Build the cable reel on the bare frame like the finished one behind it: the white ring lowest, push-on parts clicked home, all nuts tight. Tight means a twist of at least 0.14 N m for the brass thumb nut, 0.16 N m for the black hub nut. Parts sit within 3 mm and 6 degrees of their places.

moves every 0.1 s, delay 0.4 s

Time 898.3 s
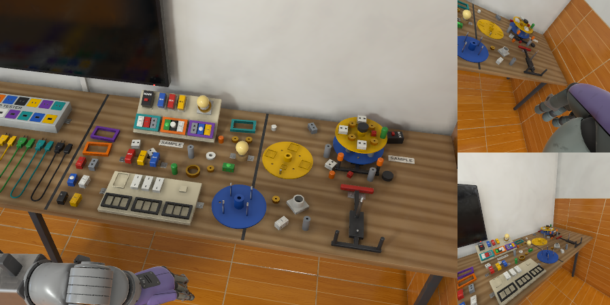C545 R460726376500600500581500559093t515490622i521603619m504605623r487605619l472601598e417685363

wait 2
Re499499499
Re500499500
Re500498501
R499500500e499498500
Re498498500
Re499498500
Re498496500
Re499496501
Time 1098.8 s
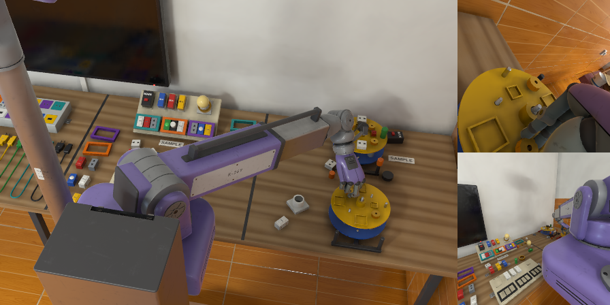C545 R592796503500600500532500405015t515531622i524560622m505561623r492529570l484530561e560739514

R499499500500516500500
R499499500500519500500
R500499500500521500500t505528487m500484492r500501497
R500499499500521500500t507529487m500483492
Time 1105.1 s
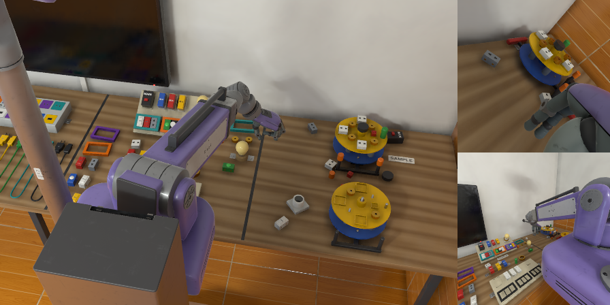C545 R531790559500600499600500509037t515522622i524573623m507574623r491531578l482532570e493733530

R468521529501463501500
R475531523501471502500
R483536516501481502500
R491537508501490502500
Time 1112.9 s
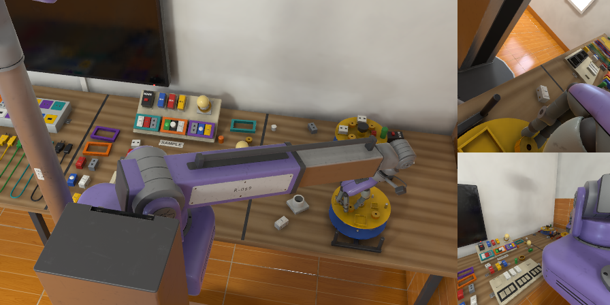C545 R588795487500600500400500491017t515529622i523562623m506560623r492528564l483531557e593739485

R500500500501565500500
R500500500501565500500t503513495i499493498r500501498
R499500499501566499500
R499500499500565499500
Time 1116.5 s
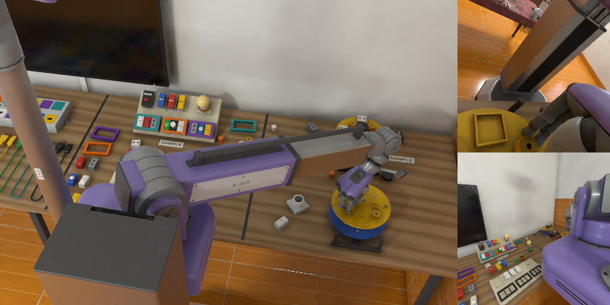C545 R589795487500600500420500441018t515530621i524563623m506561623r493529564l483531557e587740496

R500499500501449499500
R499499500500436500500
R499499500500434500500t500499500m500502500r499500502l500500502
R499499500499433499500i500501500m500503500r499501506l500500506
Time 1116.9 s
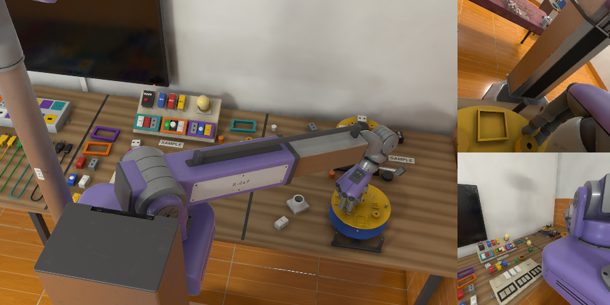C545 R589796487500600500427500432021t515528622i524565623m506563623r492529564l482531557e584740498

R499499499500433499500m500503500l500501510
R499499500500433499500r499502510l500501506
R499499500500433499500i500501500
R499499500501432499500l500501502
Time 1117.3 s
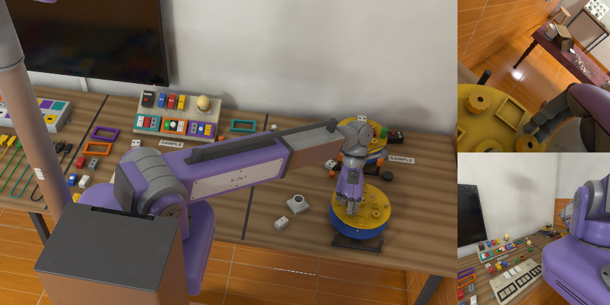C545 R589796487499600501492501400028t515525621i524568623m506567623r493529565l483531557e567739502

R499499499501434499500r500501503l500501506
R499498499501440499500
R499499499501447499500
R500499499502452499500
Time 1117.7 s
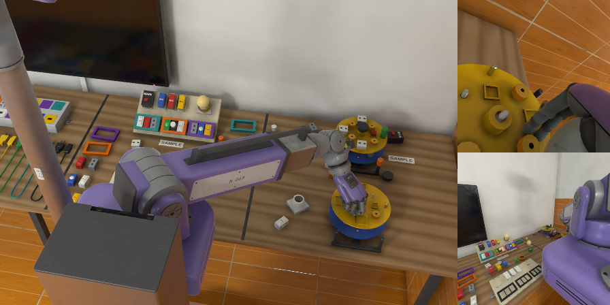C545 R589796487498600500571501430030t515525621i524569623m506570623r492530575l482531564e547738491

R500499499502453499500
R501498499502454499500
R501499500501452499500
R501499500501446500500
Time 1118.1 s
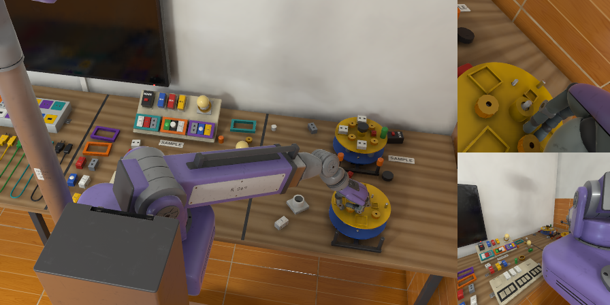C545 R588796487498600499600502494030t515525621i524570623m506570623r492531578l482532569e540737474

R500499500501440500500
R500499500502435501500
R501499501502433501500
R501498501501433501500
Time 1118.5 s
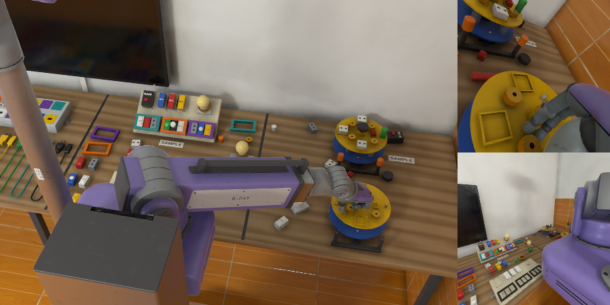C545 R588796487499600499585501553030t515525621i524570623m506570623r492532578l482532570e546737461

R500499500501433501500
R500499500500433501500
R500499500500434502500
R500499501500433502500
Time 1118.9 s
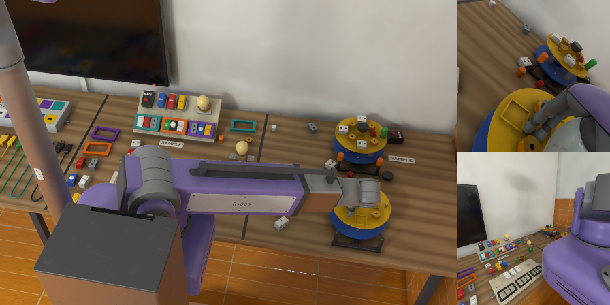C545 R588796487501600499512501599030t515525621i524570623m506570623r492532578l482532570e565738455

R500499500499433501500
R500498500499433501500
R500498501499440501500
R500498501499463501500
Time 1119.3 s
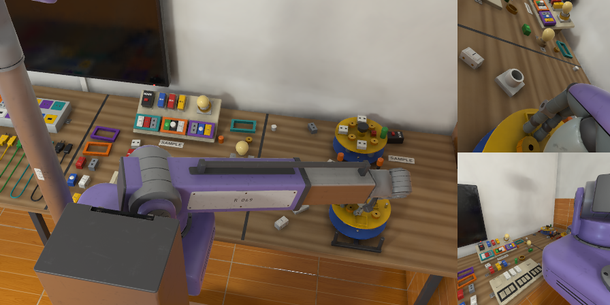C545 R589796487502600500431501572030t515525621i524570623m506570623r492532578l482532570e586739464

R499499501499484501500
R499499500
hold
Rm500499500
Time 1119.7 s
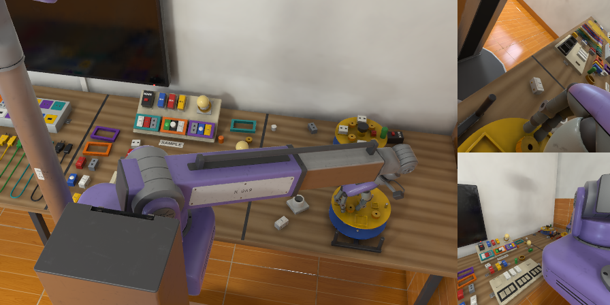C545 R589796487501600501400501496030t515525621i524570623m506570623r492532578l482532570e593739483

R499499500500501500500t500503500i500496500m500496500
R499499500500502500500t500504500i500495500m500495500
R500500499500503500500i500495500m500495500
R500500499500503500500t500503501i500495500m500495500
R500499500500503500500t500503500i500495499m500495500
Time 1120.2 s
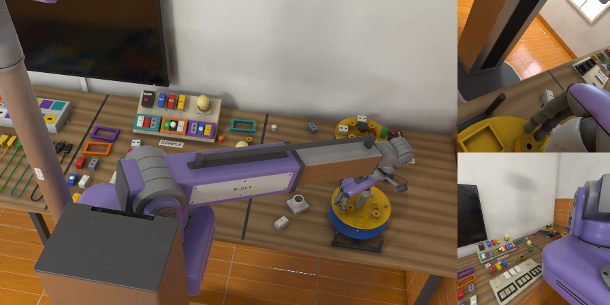C545 R589796487500600500402500482030t515525621i524570623m506570623r492532578l482532570e592740487

R499499500500503500500t500504500i500495499m500499500
R499499500500505500500t500502499i499499500m500498499
R499499500500507500500t501510496i498496499m499494497r500499497l500500499
R500499500500523499500t502518493i498492498m499490496r500499496l501499496
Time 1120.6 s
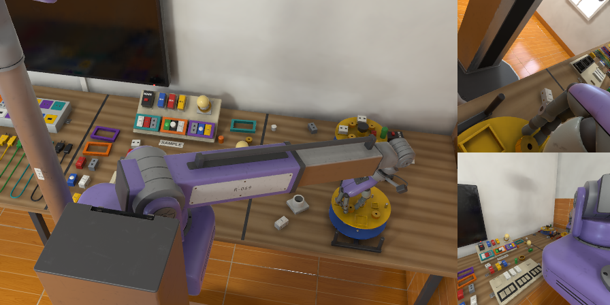C545 R589796487500600500401500485021t515528622i524564623m506564623r492532578l482532570e593740486

R500500500500544499500t503521492i498490497m499489495r500499496
R500499499500561500500t503520493m500490496r500499496l502499496
R499499499501566500500i498490497r500499496l501500496
R499499499501568500500t503519493r500499496l501500496
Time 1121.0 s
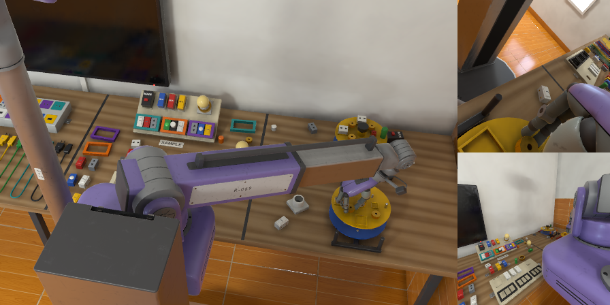C545 R589796487500600500400500491018t515529622i524563623m506563623r492531578l482532570e593740485

R499499500501568500500r500499496l501499496
R499499500501568500500r500499496l501500496
R499499500500567499500r500499496
R499499499500567499500r500499496l500500498
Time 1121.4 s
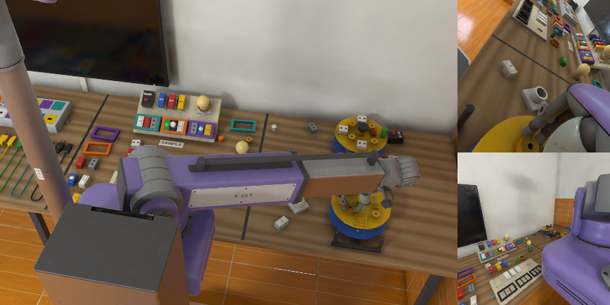C545 R589796487500600499411501546016t514531621i524562622m506562622r492530574l483531565e590739469

R499499499500567499500r500499496l500500498
R499499499500565499500
R499499500500560499500
R499499500500554498500r500500497
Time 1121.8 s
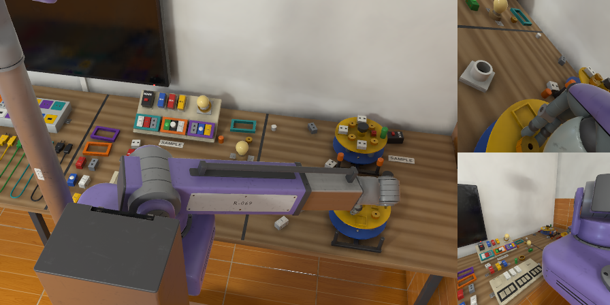C545 R589796487499600499480500598016t514531621i524562622m506562622r492529569l484531560e572739456

R499499501500550498500
R499499501499548499500
R499499501499547499500
R500499501499550499500
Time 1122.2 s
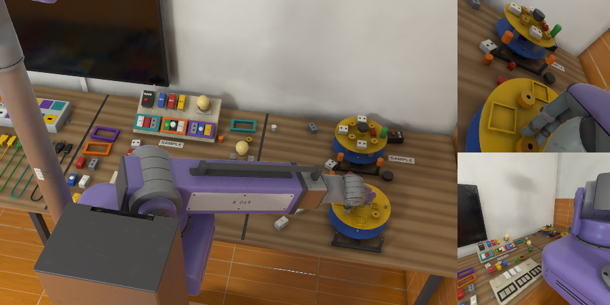C545 R589796487498600500568502573016t514531621i524562622m506562623r492528566l483531557e550738458

R500499501499553499500
R500499500499558499500
R500499500499563499500
R500499500499566500500
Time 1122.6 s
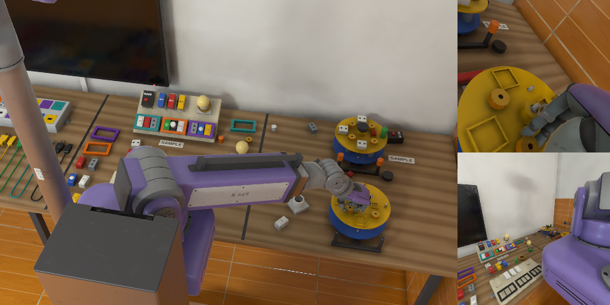C545 R588796487498600500598502518016t514531621i524562622m506562623r492528565l483531556e541737469

R500499501499567500500
R500499501499567501500
R500499501499567501500
R500499501499568501500
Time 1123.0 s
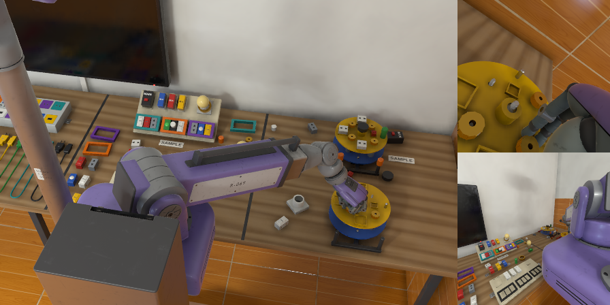C545 R589796487499600501585501447016t514531621i524562622m506562623r492528565l483531556e543738486

R500499500499567501500
R500499500500567502500
R500499500500565502500
R500499500500547502500
